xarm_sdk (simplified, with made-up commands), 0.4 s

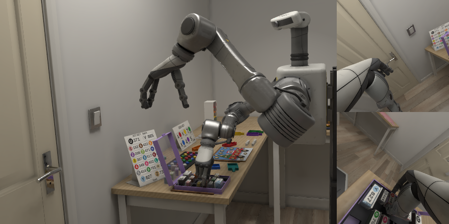R 437 30 44, 10 -8 -99, 3 100 -7, 17, tips 15 27 134, 17 73 135, 7 48 68, -11 47 60. L 394 515 455, 0 0 -100, -100 0 0, 104, tips 9 10 133, 25 -112 135, 7 -113 135, -11 -113 131. Base. Camera -41 1554 609, 38 -91 -16, -93 -37 -6
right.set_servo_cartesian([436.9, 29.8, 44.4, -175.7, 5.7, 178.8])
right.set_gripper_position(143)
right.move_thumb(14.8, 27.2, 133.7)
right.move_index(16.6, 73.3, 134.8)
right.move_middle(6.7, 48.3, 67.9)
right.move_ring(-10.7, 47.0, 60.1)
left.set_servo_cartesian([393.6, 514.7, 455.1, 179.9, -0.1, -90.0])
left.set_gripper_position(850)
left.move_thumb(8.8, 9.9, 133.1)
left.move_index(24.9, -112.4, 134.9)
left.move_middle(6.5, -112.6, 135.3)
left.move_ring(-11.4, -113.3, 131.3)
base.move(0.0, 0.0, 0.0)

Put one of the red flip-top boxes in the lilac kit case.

right.set_servo_cartesian([442.5, 26.5, 38.2, -180.1, 0.2, 178.5])
right.set_gripper_position(19)
right.move_thumb(12.9, 39.9, 130.7)
right.move_index(17.7, 61.9, 132.3)
right.move_middle(6.7, 48.1, 67.7)
right.move_ring(-10.7, 47.1, 60.1)
left.set_servo_cartesian([393.7, 514.9, 455.0, 179.9, -0.1, -90.0])
base.move(-0.1, 0.2, 0.0)
